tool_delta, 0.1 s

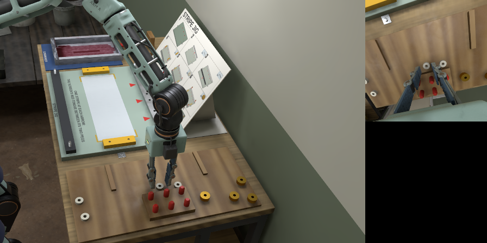R 42 896 831, 0 100 0, 95 1 33, 35. Base. Camera 943, 7 63 77, 99 -12 0

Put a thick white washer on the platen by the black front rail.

R501500502
